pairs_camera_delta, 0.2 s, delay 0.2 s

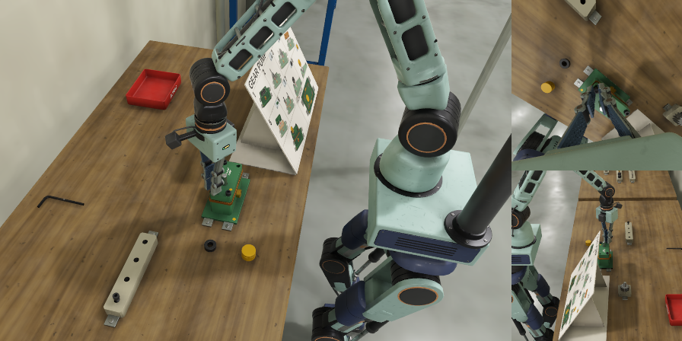R -100 32 958, -5 69 72, -67 -56 49, 10. Base. Camera 822, 3 -69 -72

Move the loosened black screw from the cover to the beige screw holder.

position x=+2 y=+0 z=+0 rotation rx=+2.5 ry=-33.8 rz=-35.8 grip=-10 | base forward=+0 left=+0 turn_left=+0.0
